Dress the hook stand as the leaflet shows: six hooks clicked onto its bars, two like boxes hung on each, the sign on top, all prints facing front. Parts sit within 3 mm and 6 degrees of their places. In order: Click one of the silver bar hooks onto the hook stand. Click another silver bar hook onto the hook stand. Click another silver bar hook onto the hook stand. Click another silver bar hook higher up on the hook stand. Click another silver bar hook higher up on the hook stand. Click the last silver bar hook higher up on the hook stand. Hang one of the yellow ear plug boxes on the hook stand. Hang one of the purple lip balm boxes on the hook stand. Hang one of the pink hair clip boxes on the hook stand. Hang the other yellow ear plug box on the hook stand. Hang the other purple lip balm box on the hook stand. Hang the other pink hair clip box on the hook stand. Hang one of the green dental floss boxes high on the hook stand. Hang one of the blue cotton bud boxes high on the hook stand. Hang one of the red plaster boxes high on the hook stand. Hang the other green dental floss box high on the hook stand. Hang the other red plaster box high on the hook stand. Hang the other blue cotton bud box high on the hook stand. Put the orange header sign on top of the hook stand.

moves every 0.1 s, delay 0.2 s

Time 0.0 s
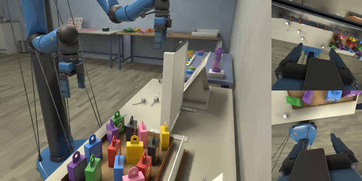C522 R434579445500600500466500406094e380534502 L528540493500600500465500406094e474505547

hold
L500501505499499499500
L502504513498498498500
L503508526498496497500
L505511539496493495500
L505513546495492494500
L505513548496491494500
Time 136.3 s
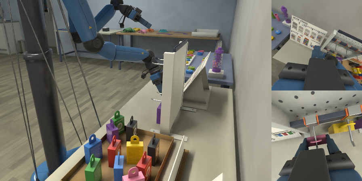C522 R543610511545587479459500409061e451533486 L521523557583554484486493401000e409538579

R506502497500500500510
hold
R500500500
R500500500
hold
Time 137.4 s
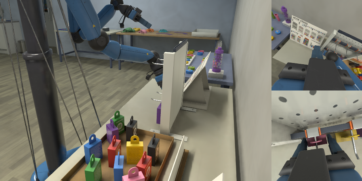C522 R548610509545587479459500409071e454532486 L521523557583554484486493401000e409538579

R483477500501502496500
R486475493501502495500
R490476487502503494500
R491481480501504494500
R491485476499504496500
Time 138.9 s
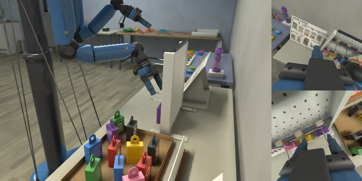C522 R524593473543582462432502426071e422538470 L521523557583554484486493401000e409538579

R478503449499517501500
R479503450499518501500
R480503449498519501500
R481503449498519500500
R481502449498519500500
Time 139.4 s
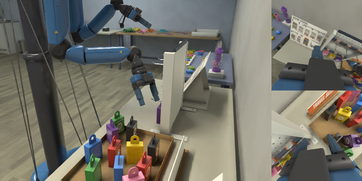C522 R513595448529583451414500449071e417538470 L521523557583554484486493401000e409538579

R482502449498519499500
R483504449498518499500
R483505451497517499500
R486506458497515499500
R489507466497512499500
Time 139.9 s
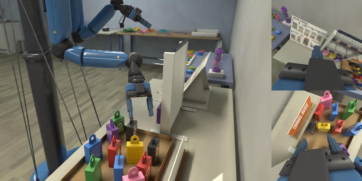C522 R501597417508581442401499485071e421538472 L521523557583554484486493401000e409538579

R493507477498508500500
R496506488499504500500
R499503495
hold
hold
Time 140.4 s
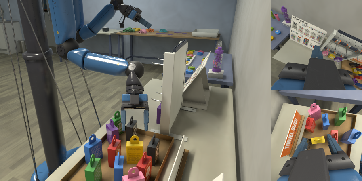C522 R496601404499579439400500501071e425538471 L521523557583554484486493401000e409538579

hold
hold
R500512500
R500525501
R500531501
R500531501
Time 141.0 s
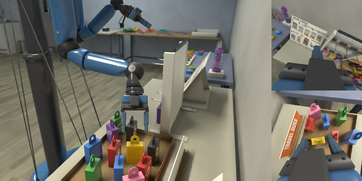C522 R496604404499579439400500501071e426538470 L521523557583554484486493401000e409538579

R501524500
R500516500500500500500
R500508501
hold
hold
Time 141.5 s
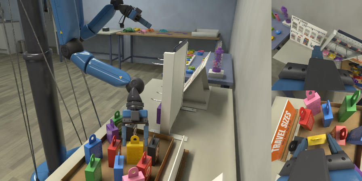C522 R496617404499579438400500501071e430538469 L521523557583554484486493401000e409538579

R499499500500500500484
hold
hold
hold
hold
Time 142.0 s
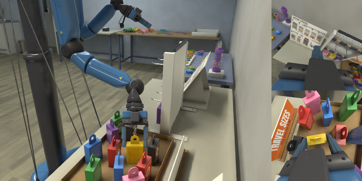C522 R496618404499579438400500501071e430538469 L521523557583554484486493401000e409538579

hold
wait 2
R500491500
R500481501
R500478509500495502500
R501479519499490503500
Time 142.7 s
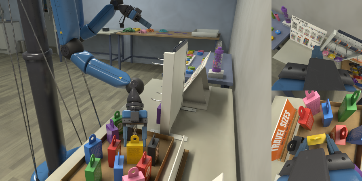C522 R496615404499579438400500501060e428538469 L521523557583554484486493401000e409538579

R508484530498482502500
R515491540497474500500
R519495545496471499500
R520497546496471499500
R519498546496471499500
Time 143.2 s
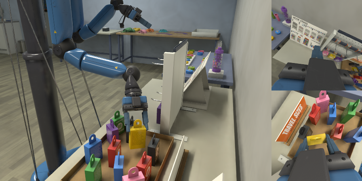C522 R500607417513577438403497475060e418538473 L521523557583554484486493401000e409538579

R518499547495470499500
R514501550494470501500
R510503553494472503500
R504506554495476506500
R500507555497480507500
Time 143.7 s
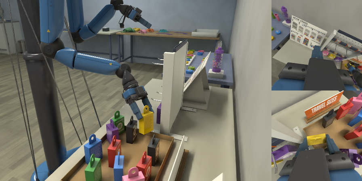C522 R510606443546572447431491428060e408536470 L521523557583554484486493401000e409538579

R499505555501485506500
R501503556505490504500
R505498556508495502500
R508495554509498500500
R511493548509500499500
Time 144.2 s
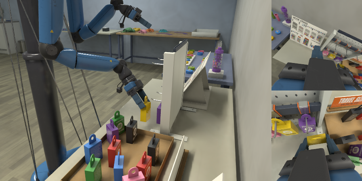C522 R511608476554576464460486409060e412537464 L521523557583554485486493401000e409538579

R513494540509501498500
R517498525507501499500
R520502511
R517504501502500500500
R512503497501500499500
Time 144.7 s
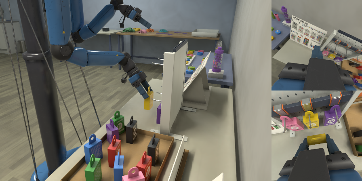C522 R519605496556579474460499409060e422538469 L521523557583554484486493401000e409538579

hold
R501500500
hold
hold
hold
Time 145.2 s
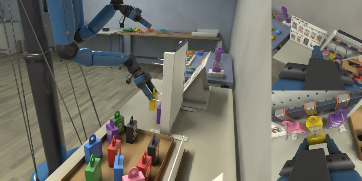C522 R523607495556579475459500409060e424538470 L521523557583554484486493401000e409538579

R507503497
R514506494500500501500
R516506493
R516506493
R512505494
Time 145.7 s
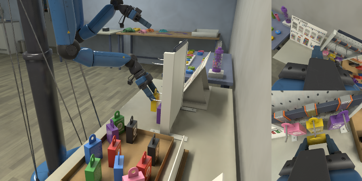C522 R527608494556579475460500409060e428538472 L521523557583554484486493401000e409538579

R507504496500500500511
R503502499
R501500500
hold
hold
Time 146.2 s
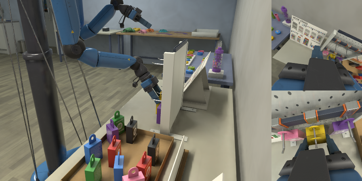C522 R532611492556579475460500409060e431538473 L521523557583554484486493401000e409538579

hold
hold
hold
R494494502
R487489505
R482486505501501501500
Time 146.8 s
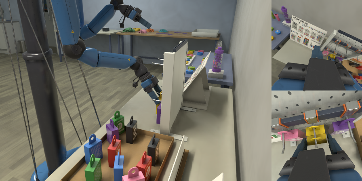C522 R532611492556579475460500409071e431538473 L521523557583554484486493401000e409538579

R479486502501503502497
R475490496502506504500
R473495490504509506500
R473497483505514507500
R474498478506519507500
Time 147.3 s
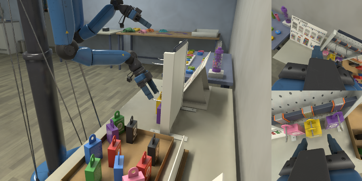C522 R520604492551582474454501411071e421538469 L521523557583554484486493401000e409538579

R475498473506523507500
R475498470506527506500
R476498469506529505500
R478497470505529504500
R479497471503530503500
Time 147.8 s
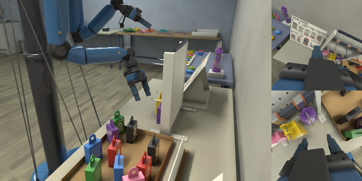C522 R505603478528591468421503438068e415537467 L521523557583554484486493401000e409538579

R480497471502530503500
R480497472502530503500
R481497472501530503500
R481497473499529503500
R481496474499529502500
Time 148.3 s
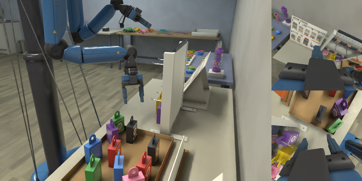C522 R494601463503594466400500491068e414537469 L521523557583554484486493401000e409538579

R481496474498530502500
R481496474497530503500
R481496475496530503500
R482497476496529503500
R483498476495529503500
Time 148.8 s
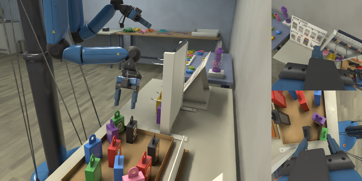C522 R483599448479593468412496547068e416538471 L521523557583554484486493401000e409538579

R483498477494528503500
R484500480494524503500
R487501484495520503500
R491503489496514503500
R495503493497508502500
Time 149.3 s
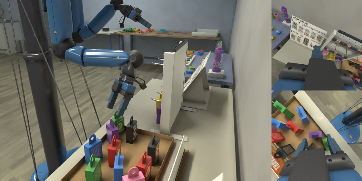C522 R473599436460588476446498584068e421538472 L521523557583554484486493401000e409538579

hold
hold
hold
hold
hold
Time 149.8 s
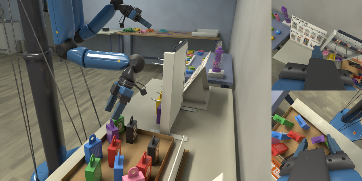C522 R472600434455587478456500590068e423538472 L521523557583554484486493401000e409538579

R500513500500498500500
R501525500500496500500
R501530500500496500500
R501531500
R501525500501499499500
R501516500
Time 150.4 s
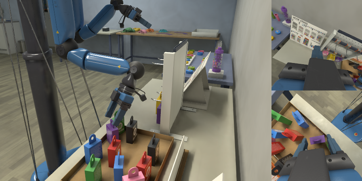C522 R472609434456586476452500588068e424538471 L521523557583554484486493401000e409538579

R500508500
hold
hold
R500500500500500500486
hold
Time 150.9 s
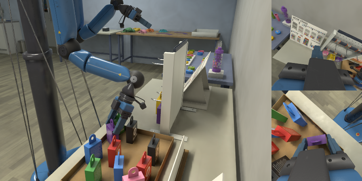C522 R472617434457587476451500587068e426538470 L521523557583554484486493401000e409538579

R500499500
hold
hold
hold
hold
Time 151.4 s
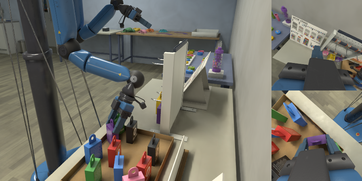C522 R472617434457587476451500587060e426538470 L521523557583554484486493401000e409538579

hold
R500491500
R500481500500499500500
R500475498499492501500
R500474497498485503500
R501477499497478504500
R503481501498473505500
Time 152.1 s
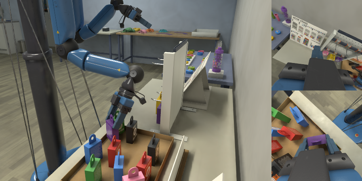C522 R472608433458586472444500583060e421538472 L521523557583554484486493401000e409538579

R504484502499471506500
R506485503500470506500
R506487505500471506500
R506488507500471507500
R507489508500471507500
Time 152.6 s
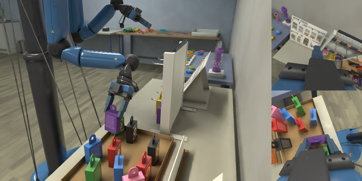C522 R474598434471582451410494543060e412537472 L521523557583554484486493401000e409538579

R508489509499471507500
R509490510499471508500
R510492512500472508500
R511493514500472507500
R512494516500471506500
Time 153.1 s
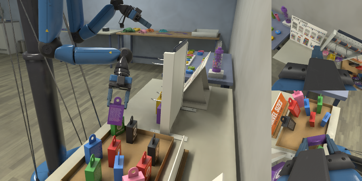C522 R478593439489579440402482495060e406536470 L521523557583554484486493401000e409538579

R514495518500471505500
R516497522500471504500
R521501529503471502500
R526506535506471499500
R529513540510475496500
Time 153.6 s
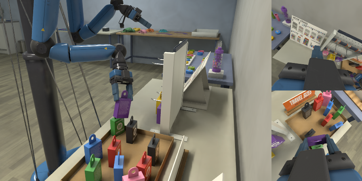C522 R487590450517579441425471440060e400534464 L521523557583554484486493401000e409538579

R531519544513479495500
R531523542514483495500
R529524536514488495500
R528520522511493497500
R525515508507496498500
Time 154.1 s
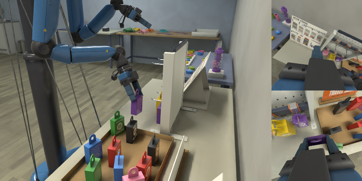C522 R503600472542585470455491411060e405536464 L521523557583554484486493401000e409538579

R519510500504499499500
R512505497
R506502497
R502500499
hold
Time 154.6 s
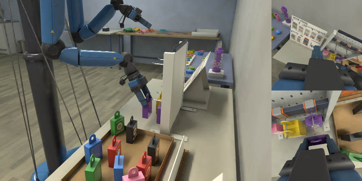C522 R514606475546587480460500408060e412537467 L521523557583554484486493401000e409538579

hold
hold
R506503497
R513505494
R516506493499501500500
R516505494
